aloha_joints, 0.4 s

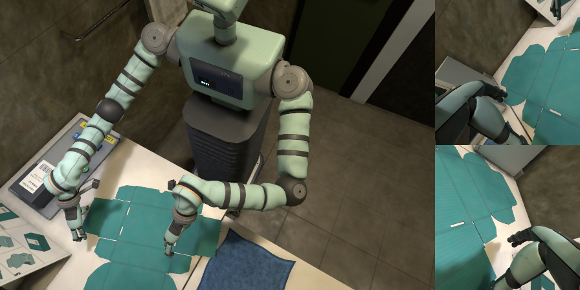R joints 58 27 -19 60 65 -85 9, 663 -216 901, -2 -16 -99, 85 52 -10, 81, tips 13 -10 103, 18 89 104, 3 90 105. L joints 62 36 -42 98 73 -111 85, 563 109 973, -3 7 -100, -99 10 4, 81, tips 13 10 103, 18 -89 104, 3 -90 105. Torso joints 263. Base. Camera 620 285 1757, -43 -24 -87, -45 89 -2
[1.084, 0.623, -0.741, 1.714, 1.265, -1.936, 1.481, 1.00, 0.013, 0.010, 0.103, 0.018, -0.089, 0.104, 0.003, -0.090, 0.105, 1.011, 0.477, -0.332, 1.047, 1.141, -1.485, 0.152, 1.00, 0.013, -0.010, 0.103, 0.018, 0.089, 0.104, 0.003, 0.090, 0.105, 0.263, 0.000, 0.000, 0.000]

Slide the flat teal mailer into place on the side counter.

[0.842, 0.552, -0.595, 1.690, 1.082, -1.983, 1.401, 1.00, 0.013, 0.010, 0.103, 0.018, -0.089, 0.104, 0.003, -0.090, 0.105, 1.010, 0.475, -0.333, 1.040, 1.139, -1.480, 0.148, 1.00, 0.013, -0.010, 0.103, 0.018, 0.089, 0.104, 0.003, 0.090, 0.105, 0.264, 0.000, 0.000, 0.000]
